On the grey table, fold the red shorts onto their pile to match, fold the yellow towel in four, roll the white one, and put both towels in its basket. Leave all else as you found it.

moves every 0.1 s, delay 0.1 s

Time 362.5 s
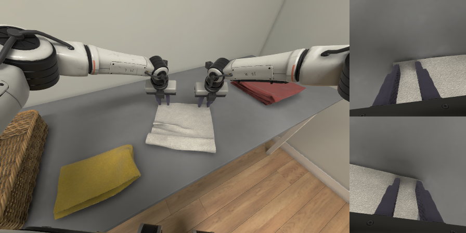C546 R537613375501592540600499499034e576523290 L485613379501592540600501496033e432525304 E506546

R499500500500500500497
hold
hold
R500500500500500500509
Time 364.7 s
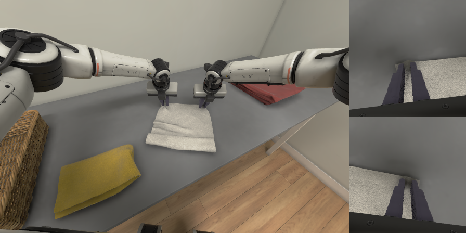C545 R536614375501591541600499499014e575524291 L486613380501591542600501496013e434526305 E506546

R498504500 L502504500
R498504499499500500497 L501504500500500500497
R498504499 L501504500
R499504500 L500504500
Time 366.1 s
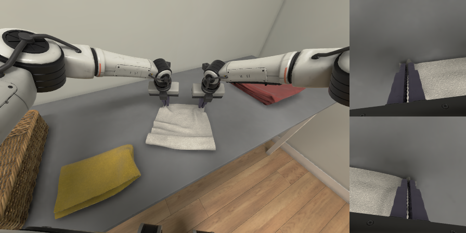C545 R534613376501591541600499498004e574524291 L488613380501591542600501496004e435526305 E506546

R500500504503500500500e503502500 L499500508503501500500
R500499505504500500500e504503500 L499499510503501500500
R499498506505500500500e504503500 L498498511504500500500
R499498507505500500500 L499498512504500500500
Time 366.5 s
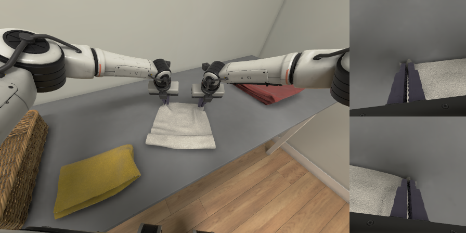C546 R534613377501589545600499499004e575524291 L488613383501589545600501495004e435526305 E506546

R499499507504500500500 L499498512504500500500
R499499507504500499500 L498499512504500500500
R499498508504500499500 L498499511504500500500
R498498507503500500500 L498499511503500500500
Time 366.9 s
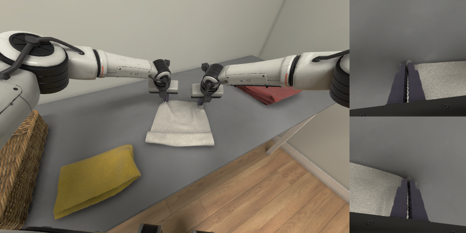C546 R533612380501586551600499499004e575525291 L487612388501587550600501495004e436527305 E506546

R499499506502500500500 L499499510503500500500
R499500506502500500500 L499499508503500500500
R499500505502500500500e500505501 L499499507
R500500504e503507500 L499500506501500500500
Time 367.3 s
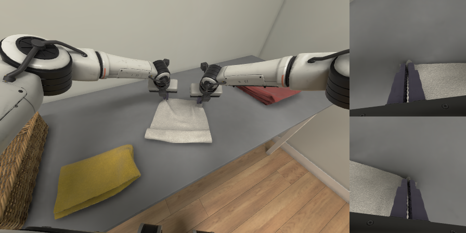C546 R533612383501584554600499499004e574526291 L486612392502584554600501495004e437528305 E506546

R500500503501501500500e502506500 L500500504501500500500
L500500502
hold
hold
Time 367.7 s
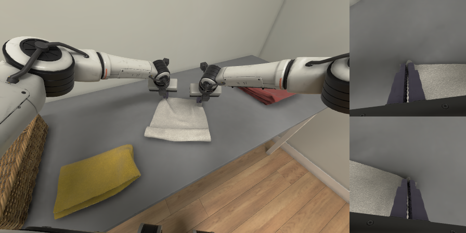C546 R532612384502583555600499498004e574528291 L486611394502584555600501495004e437529305 E506546

R500496499 L499496499
R500492498 L499492497501500500500
R500488496 L499487495
R501486494501500500500 L499484494
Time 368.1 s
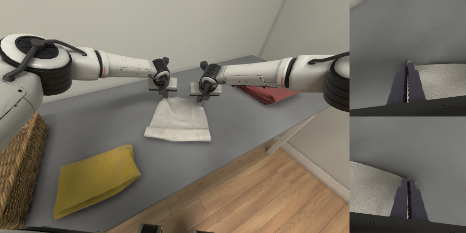C546 R532610383502583556600499499004e575526291 L486610393502583556600501495004e436527305 E506546

R501483491 L498482491
R500483488 L498481487
R499484486499500500500 L498482484
R499487484 L498484483
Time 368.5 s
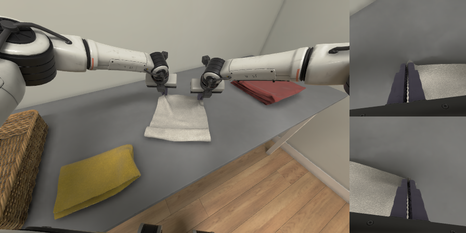C546 R532603380502582557600499499004e578521289 L485602389502583556600501495004e432521303 E506546

R498488483499500500500 L497486481499500500500
R498489482498500500500 L498487480498500500500
R498490481 L498487480e492483493
R499490481498500500500 L498487479498500500500
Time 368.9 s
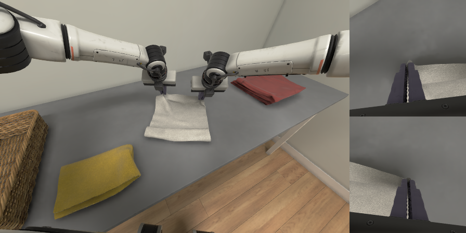C546 R531596371501584555600499499004e583514286 L485594380502583555600501495004e426511300 E506546

R499489481 L497487479
R498489482498500500500 L498487480498500501500
R498488483 L498486481
R498487483 L498485481498500500500
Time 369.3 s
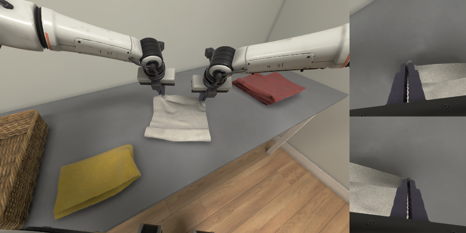C546 R530591363501585553600499499004e586509283 L484588371502585553600501495004e422506296 E506546

R499486483498500499500e503486492 L498485481
R499486483 L498485482
R498486483498500500500 L498484482498500501500
R498486483 L498485481
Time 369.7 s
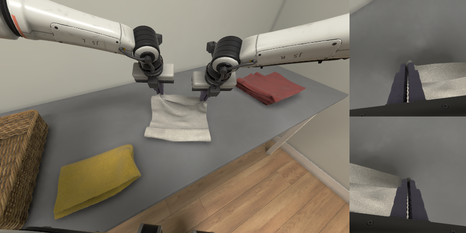C546 R530585355502586552600499499004e588504279 L483582362502585552600501495004e418501293 E506546

R499486483498500500500 L498485481498500500500
R499487482 L498485481498500500500
R498487482498500500500 L498486480498500500500e496488490
R499488481498500500500 L498488479498500501500
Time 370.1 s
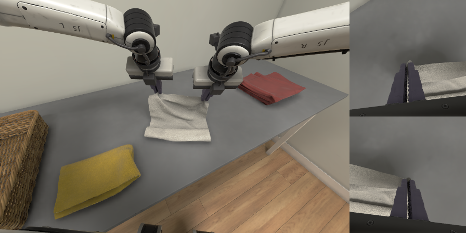C546 R529579347501587550600499499004e590499275 L482575354502587550600500495004e415496289 E506546

R499488480498500500500 L498488480498500501500
R498489480497500500500 L498488480497500500500
R498490482 L498489480
R499492483498500499500e500491493 L499491481498500500500
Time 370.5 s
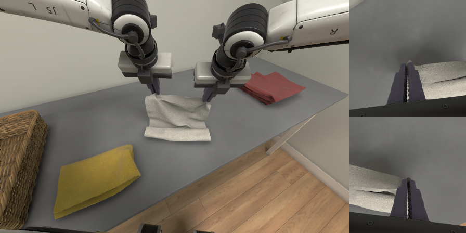C546 R528574340501588548600500499004e592497273 L481570346502588547600501495004e413493286 E506546

R499493485498500499500e500491494 L499493483498499501500
R499495486498500500500e501495495 L498494486498500501500
R500496490498501500500 L499496489498500500500
R500498493 L499497493
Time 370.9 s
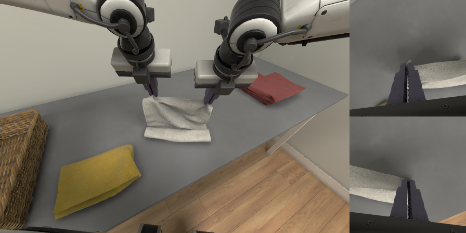C546 R528571333501589545600499499004e593494270 L481567338501589545600501495004e411491283 E506546

R499499497 L499498497
R500500499 L500499499
hold
hold
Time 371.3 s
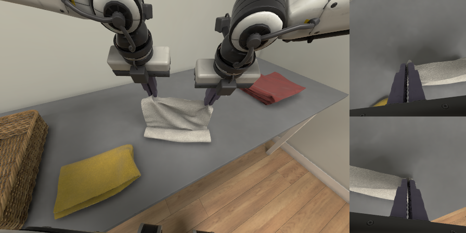C546 R527570331501590544600499499004e593493269 L481565336502590544600500496004e410490282 E506546

R501498498499500500500 L501501497499500501500
R503497495498500500500 L502503493498500501500
R504497492497500500500 L503504490497500500500
R503497490496500500500 L503505487496501500500
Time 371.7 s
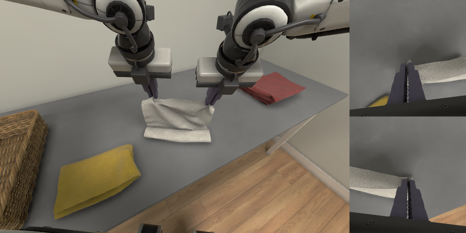C546 R528569329501591542600499499004e593493268 L481566334501590543600501496004e411490282 E506546

R503499488495500500500 L503507484494501500500
R503502485494500500500 L503509483493500500500
R502507484493500500500 L502511483493500501500
R501511484492500500500 L500512483493500501500
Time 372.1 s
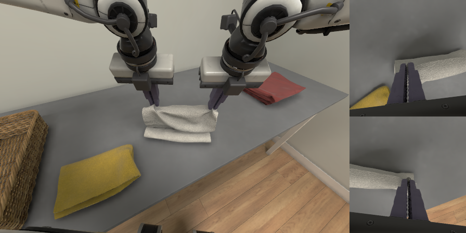C546 R529570323501594535600499499004e595493267 L483570327501594534600501495004e411491283 E506546

R500513484493500500500 L499513485493500500500
R499514485493500500500 L499513486493500500500
R500514486493500500500 L499513486493500500500
R500514487494500500500 L500514486494500500500e502503503
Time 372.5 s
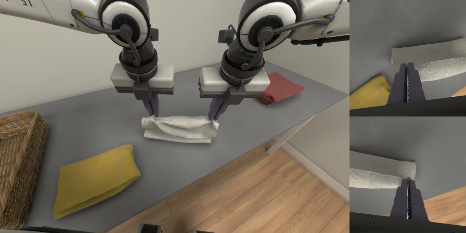C546 R529575316501597524600499499004e596495269 L483575320501597524600501495004e411493285 E506546

R500515487494500500500 L500515487495500500500
R500516487494500501500 L499516487494500501500
R500516488495500500500 L499516488494500500500
R500516489495500500500e498503504 L500516489495500500500
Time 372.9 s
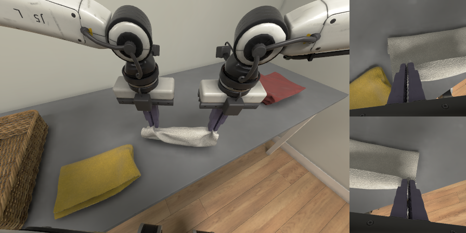C546 R529582311500599516600500499004e596498271 L482582314500599516600501495004e412495287 E506546

R499516489494500500500 L499516489495500500500
R500515489494500500500 L499516489494500500500
R500516489494500500500 L499516489494500500500
R500516488494500500500 L500516489494500501500
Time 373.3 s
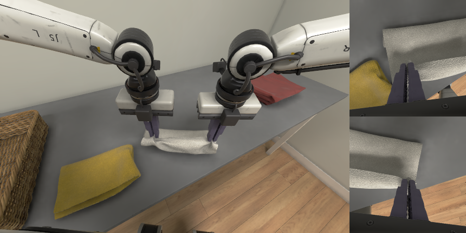C546 R529589306500600507600500499004e596501273 L482590309500600507600500495004e412499289 E506546

R500516489494500500500 L500516489493500501500
R500517490494500500500 L500517489493500500500
R499517490494500500500 L499517489494501500500
R499516489494500501500 L499516490495501500500
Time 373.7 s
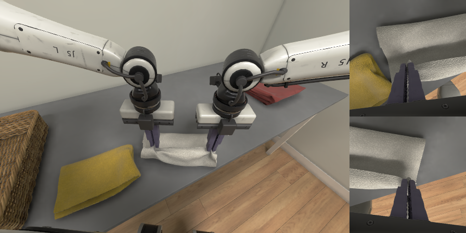C546 R529597301500600498600500499004e595505276 L482597304500600497600500495004e413503292 E506546

R500516489494500501500 L500516490494500500500
R501516490495500500500 L500516490494500500500
R500516491495500500500 L499516491495500500500
R500514492495500500500 L499514492496500500500
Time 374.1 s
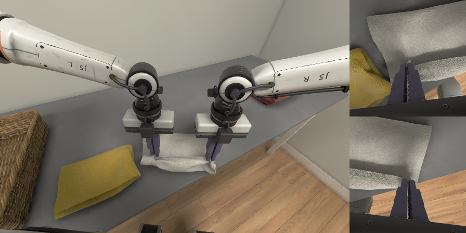C546 R529604296499599489600501499004e595510278 L482604300500599489600500495004e414508295 E506546

R500512493496500500500 L500512493496500500500
R500510494497500500500 L500510494497500500500
R500508496498500500500 L500507495498500500500
R500506497 L500505496498500500500e503501501
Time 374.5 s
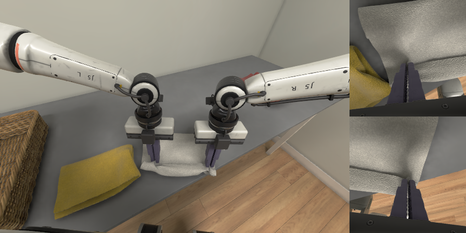C546 R529609293499599483600501499004e594513280 L482609297500599484600500495004e415512297 E506546

R500503499499500500500 L500503498
hold
hold
hold
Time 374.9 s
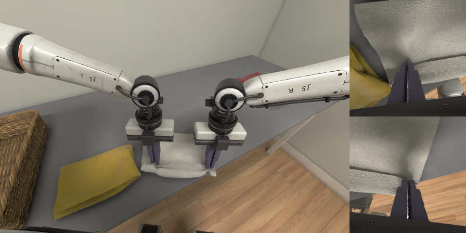C546 R529610293499598482600501499004e594515281 L482610296500598482600499495004e415512297 E506546

R500499499500500500508 L499499500500500500508
R500499499501500500520 L499499500500500501520
R500498500 L500499500
R500499500500500499500 L500498500501500500500
hold
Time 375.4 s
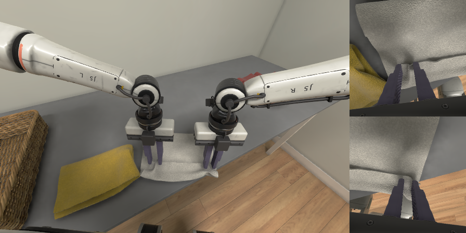C546 R529610292499599483600501499024e594514280 L482610296499598482600500495024e415512297 E506546

hold
R500500500
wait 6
R500491500501499502503 L500492500501501499503
R501483501502498503508 L500484500502502497508
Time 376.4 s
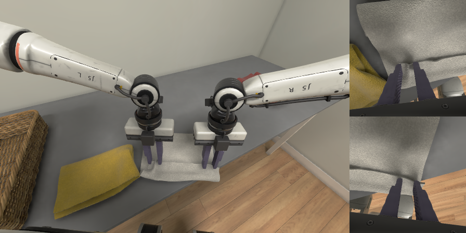C546 R529610292500599483600500499024e594514281 L482610296499599483600500495024e415511297 E506546

R502480502504495504500e512489488 L500480500503505495500
R501482503505492506504e512492488 L499482501503508494506
R500486506505489506500 L499486505504511494500
R500490508505486506503 L500490507505514494500
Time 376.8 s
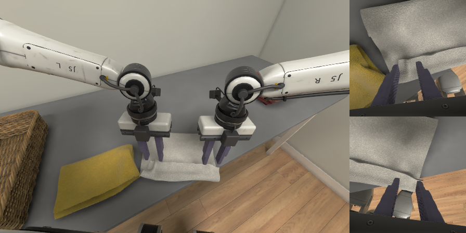C546 R529602293494599488600507507036e599510276 L482602297505599487599493487037e409508293 E506546

R500492510504485505500 L500492509505515495500
R499494510504484505500 L499494509504516495504
R499496510504484504500 L499496510504516496500
R498496511504485504504 L499497511504516496500
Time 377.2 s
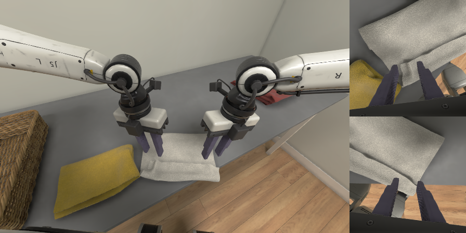C546 R529598297488599493594514530039e604512273 L481598300511599492593487464041e403510291 E506546

R498497510504484503500 L499497511504516496500
R498498510504484503500 L499498510503516497505
R497499510504484503500 L499498510503516497500
R497499510504484502505 L499499510504515497500
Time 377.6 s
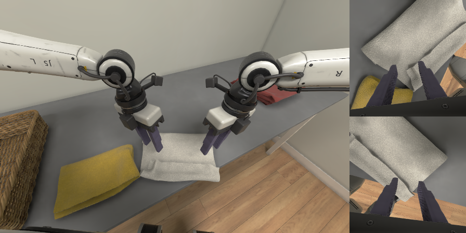C546 R528597302484599496583516553043e605514273 L481597305515599495580485442046e400512290 E506546

R497499509504484502500 L499500509504516498500e497502499
R497500509504484502503 L500500509504516498506e499501500
R498500509505484502500 L500499509504516499500
R497500509505484501503 L499500509505516499503
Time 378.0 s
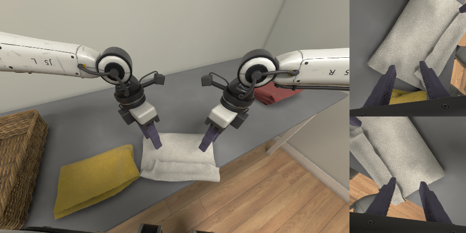C546 R527596306482598497567514573051e605517274 L481597309518598496562486423052e398514290 E506546

R497500509505485501500 L500501508506515499500
R496501509506485501503 L500501508506515499503
R496501508507485500500e498499501 L500500509506515499500
R496501509507485500504e497497501 L500500509507515499503
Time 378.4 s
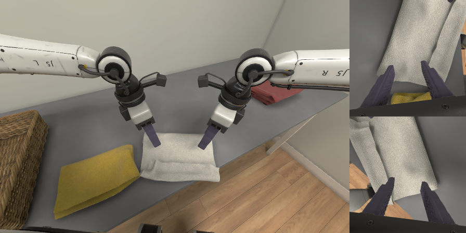C546 R525597311480598502544507590057e604518276 L480597313519598501539493408058e397516290 E506546

R496501509507485500500e497500502 L499501509507515500500
R496501509507485499500 L500501509507515500503
R496501508507486499500 L500502508507514500500
R496501507507488499504 L500502507507512500500
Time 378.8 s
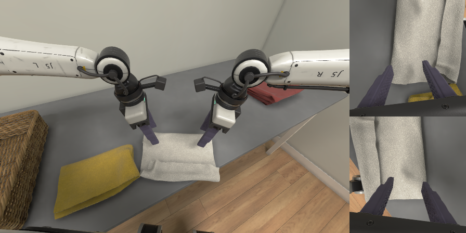C546 R523597314480598507524498597061e603518276 L480597317520598506519502402064e397517290 E506546

R496502506506489500500 L501502506506511501500
R497502505505491500500 L501501505505509501500
R498501504503494499500 L500501504504507500500
R498501503502495499500 L499501503502505500503
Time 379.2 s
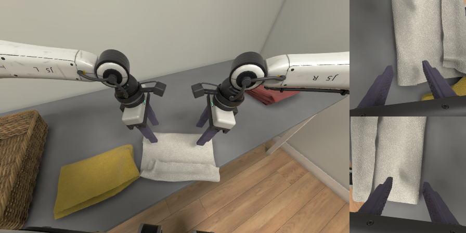C546 R522598317479597512507489599065e603519277 L481598320521597512502512401064e396518290 E506546

L500501502501502500500
hold
hold
R500499500501500500500
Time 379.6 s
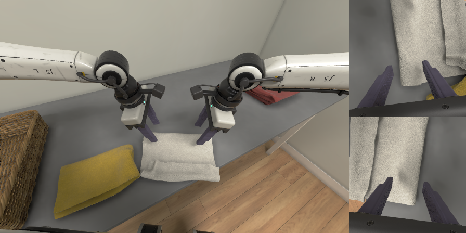C546 R521598318480597513503487599065e602519277 L481598321521597513497514401067e396518290 E506546

hold
hold
hold
R500504501498500500506 L500503500498500500504
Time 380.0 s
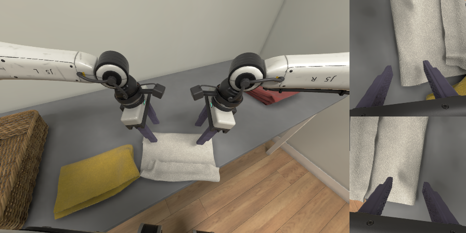C546 R521598318480597514503486599065e602519277 L481598321521597513497514401067e396518290 E506546

R500507501495500500513 L500506501496500500511
R500510501494500500500 L500509502494500501500
R500513502493500500515 L500512501493500501500
R500516501494501500500 L500515501494500500500e505506505
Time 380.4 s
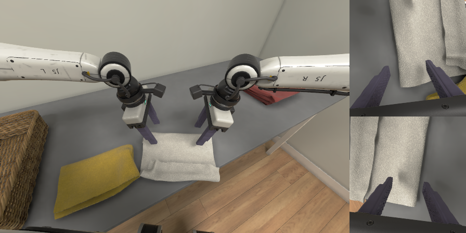C546 R521600318480598508503492600071e601521279 L481600321521598508497508400078e397520291 E506546

R499517501496500500500 L500517501495500500500e505507505
R500517501498500500500 L501516500e504507504
R501516500498500500500 L500516500499500500503e503506503
R500513500 L500514500499500500500
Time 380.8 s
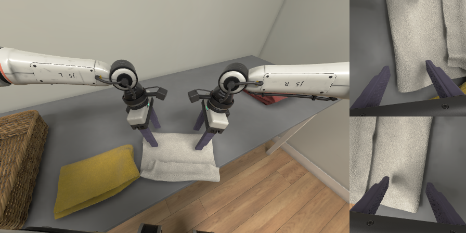C546 R521608319480598501503499600080e599526281 L481607321520598500497501400078e400523293 E506546

R499511500 L500511500
R500509500 L499509500
R500506500 L500506500
hold
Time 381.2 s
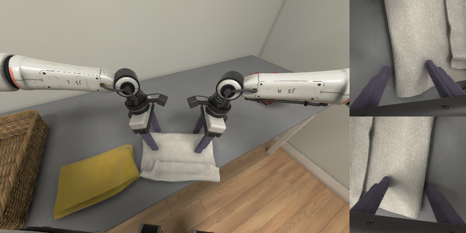C546 R521613319480598500503500600080e598528282 L481613321520598499497500400081e400525294 E506546

L500501500
hold
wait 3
R500500500500500501493 L500500501500500500492
R500500500500500501484 L500500501500500500483
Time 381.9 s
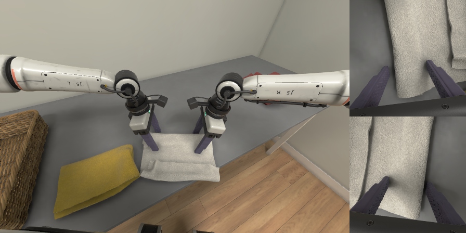C546 R521614319479598500503500600080e598529282 L481613321520598499497500400081e400526295 E506546

hold
R500501501500500500475 L500501501500500499474
hold
R500500501500500500490 L500500501500500500490
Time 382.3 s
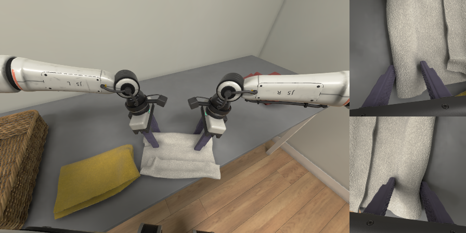C546 R521614319479598500503501600055e599529282 L481613322521598499497500400055e400526295 E506546

L500500501
R500500501501500500497 L501501501501501500497
hold
R501500501500500500490 L500501500500500500490
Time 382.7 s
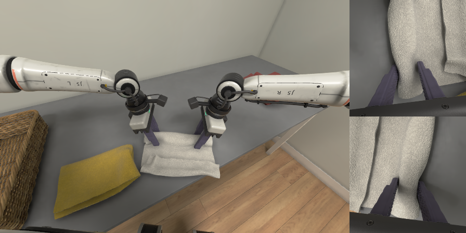C546 R521614319479598501503500600042e599529282 L481613322521598500497500400042e400526295 E506546

L500501501
hold
hold
R500500500500500500490 L499501500500500500490
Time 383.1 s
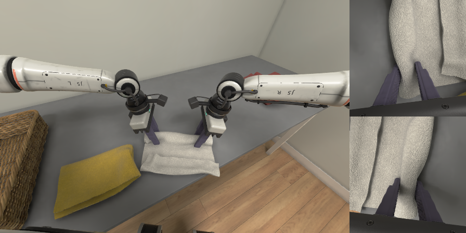C546 R521614319479598501503500600032e599529282 L481613322521598499497500400032e400526295 E506546

R500500501500500500490 L499501501500500500490
R500500501500500500494 L499501501500500500496
hold
hold
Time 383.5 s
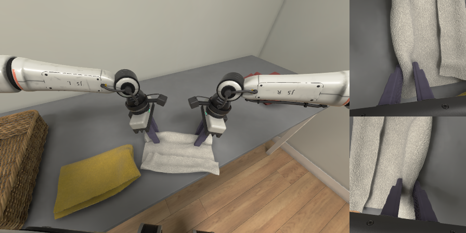C546 R521613319478598501503500600022e599529282 L481613323521598499497500400022e400526295 E506546

R500500500500500500490 L500501501500500501490
R500500501500500500490 L500501501500500501490
R501501501500500499490 L499501501500499500492
hold
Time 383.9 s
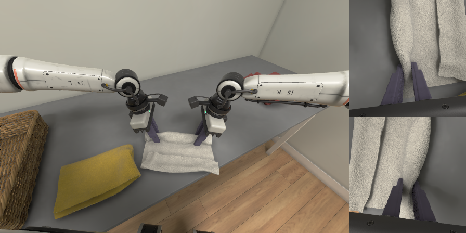C546 R521613320479598501503500600017e598529282 L481613323521598499497500400016e400526295 E506546

R500500500500500500500
hold
R501501500
hold
L499501500500500501494
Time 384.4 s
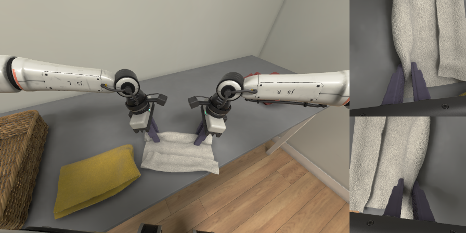C546 R521613320478598501503500600017e599529282 L481613323522598500497500400015e400526295 E506546

hold
hold
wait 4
R501496502500500499504 L499496502500500500504
R501490503501500499500 L499491503
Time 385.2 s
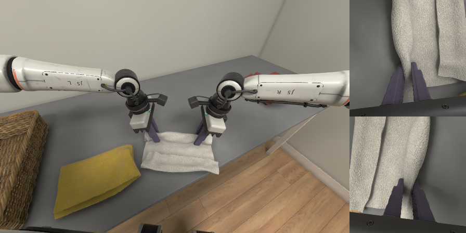C546 R521613320478598501503500600017e599529282 L481613323521598500497500400015e400526295 E506546

R500483505 L499484505501499501500
R501478507502500499500 L499479507502499501500
R501474510502500499500 L499475510503500501500
R501473512502500499500e497483498 L499473512503500501500
